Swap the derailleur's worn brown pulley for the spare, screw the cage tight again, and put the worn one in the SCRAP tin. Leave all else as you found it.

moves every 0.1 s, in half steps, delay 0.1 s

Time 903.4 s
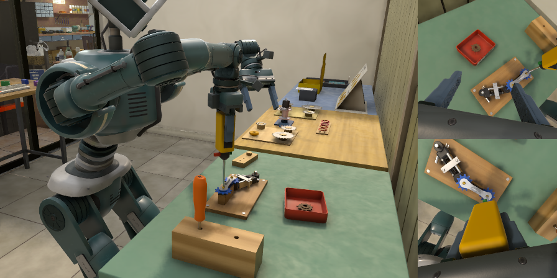C518 R513579481500600500537500407042e480519414 L545567522522577440406500466080e508541623

R500516500
hold
hold
R502516500
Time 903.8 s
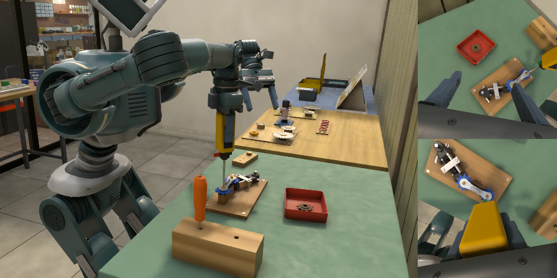C518 R513579481500600500537500407042e479519414 L545567522522577440406500466080e508541623

hold
hold
R500516500
hold
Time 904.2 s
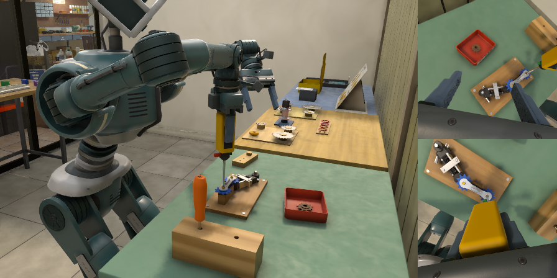C518 R513579481500600500537500407042e480519414 L545567522522577440406500466080e508541623

hold
hold
hold
hold
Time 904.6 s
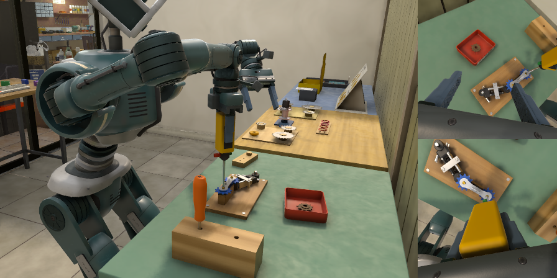C518 R513579482500600500539499408042e480519414 L545567522522577440406500466080e508541623

hold
hold
hold
hold
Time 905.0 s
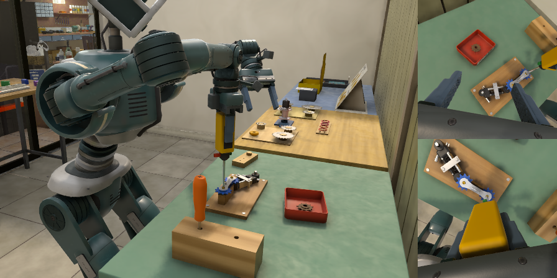C518 R513579481500600500538500408042e480519414 L545567522522577440406500466080e508541623

hold
hold
hold
R502516500
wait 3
R500506500500500500500
R500498500500496500500
R500490500500494500500
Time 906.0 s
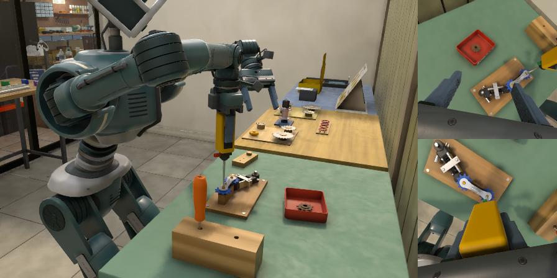C518 R513579481500600500539500408042e480519414 L545567522522577440406500466080e508541623

R500480496500492500500
R503466480500490500500
R503462460500486500500
R503470432502478500500
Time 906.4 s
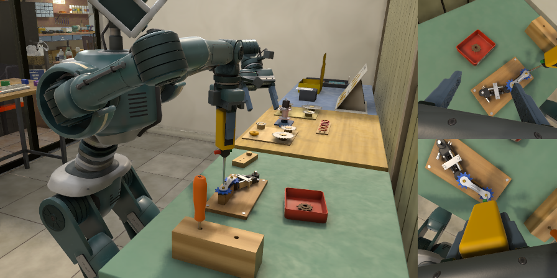C518 R514574478500600500545500411042e477518411 L545567522522577440406500466080e508541623

R504482412500470498500
R505492401500468500500
R507496401500468500500
R507496401500468500500e451520451
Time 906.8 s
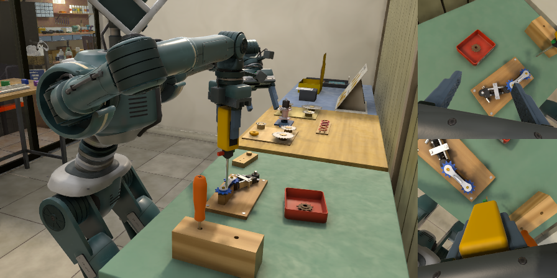C518 R515571459500600501563501423042e467523398 L545567521522577440406500466080e508541623

R505496401498466500500e451516457
R505496401498466498500e453518463
R507496401500468498500e456520467
R505496401500468500500e458516473
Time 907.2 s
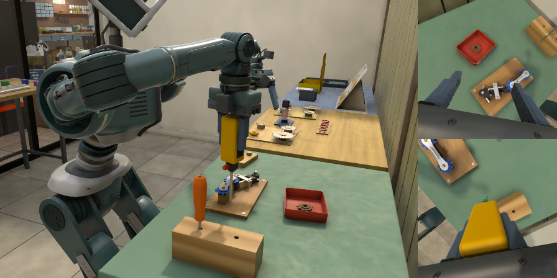C518 R516570437500600500581500441042e456527389 L545567522522577440406500466080e508541624

R506496405500468500500
R505496421498472500500
R504496442498480500500
R504496470500488500500
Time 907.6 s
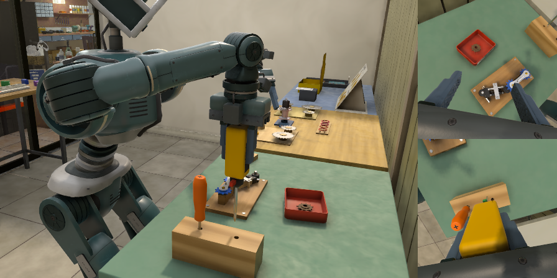C518 R517570418500600500591500460042e450530386 L545567521522577440406500466080e508541623

R501498490
R500498500
hold
hold
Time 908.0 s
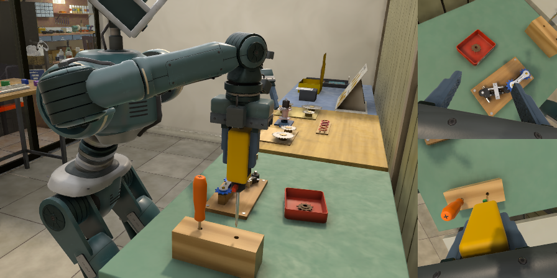C518 R517570415500600500593500463042e449531386 L545567521522577440406500466080e508541623

hold
R500498502
hold
R500498502
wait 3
R500514502
R500530502
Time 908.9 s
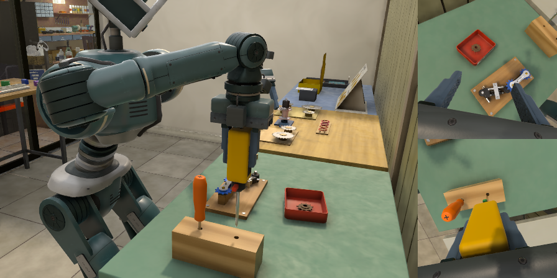C518 R517571416500600500593500463042e450531386 L545567521522577440406500466080e508541623

R500542500
R502548500
R500554500
R500554500
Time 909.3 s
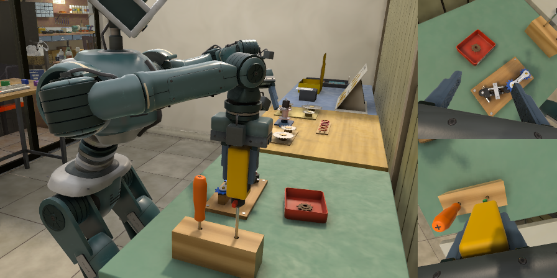C518 R517579416500600500593500463042e449535385 L545566522522577440406500466080e508541623

R500568500
R502584498 L506504496500500500500
R504560498
R498514502
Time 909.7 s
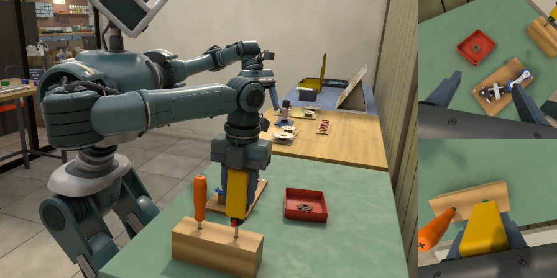C518 R518592415499600501593501463042e449539384 L546567521522577440406500466080e508541624

R498504502
hold
hold
hold
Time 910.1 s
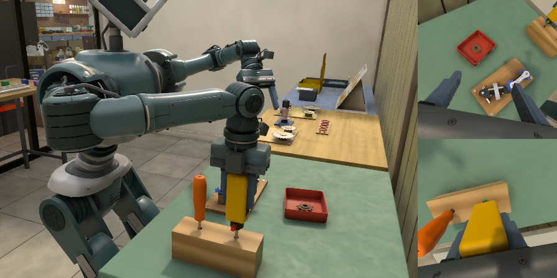C518 R517593415500600500593500463042e449540384 L545567521522576439406500466080e508541624

R500500500500500500516
R500500500
hold
hold
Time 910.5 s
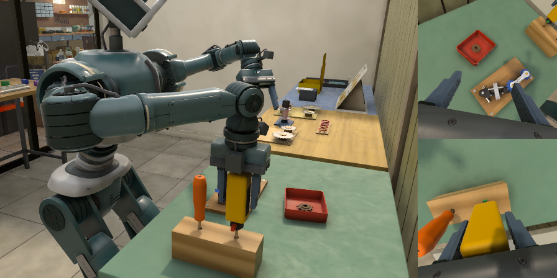C518 R517592415500600500593500463058e449540384 L545567522522576439406500466080e508541624

R500496500500500500505
R500472500e498482502
R500446500500500500503
R500422500
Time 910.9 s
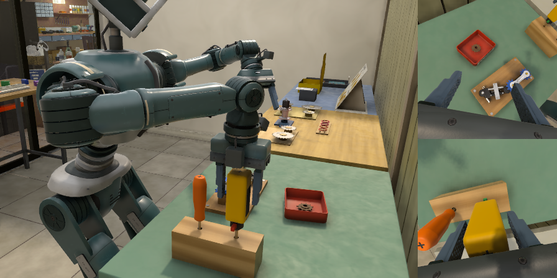C518 R517586416500600500593500463066e449537384 L545567522522576439406500466080e508541624

R500408500
R500416502
R500438502
R500466500
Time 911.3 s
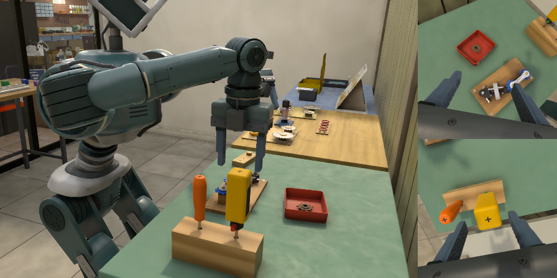C518 R517569416500600500593500463066e450530386 L545567522522576439406500466080e508541624

hold
hold
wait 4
R502502500
hold
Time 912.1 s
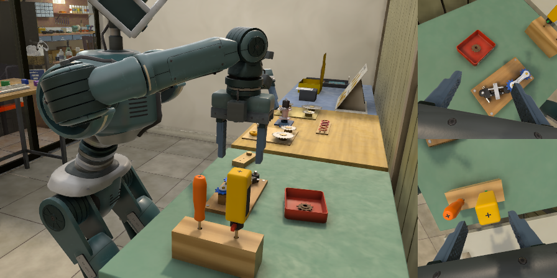C518 R517568416500600500593500463066e450530386 L545567522522576439406500466080e508541624

hold
hold
hold
hold
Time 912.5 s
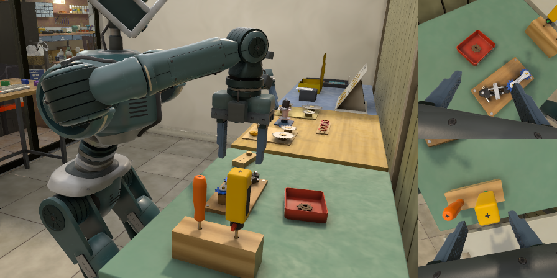C518 R518568416500600500593500463066e450530386 L545567522522576439406500466080e508541624

hold
hold
hold
hold
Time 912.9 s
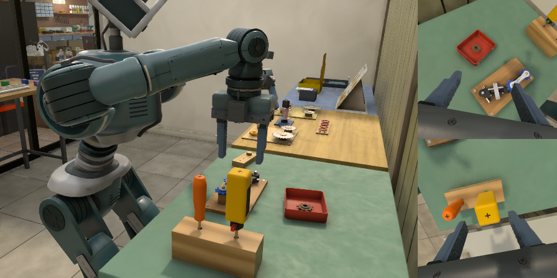C518 R518568416500600500593500463066e450530386 L545567522522576439406500466080e508541624

done
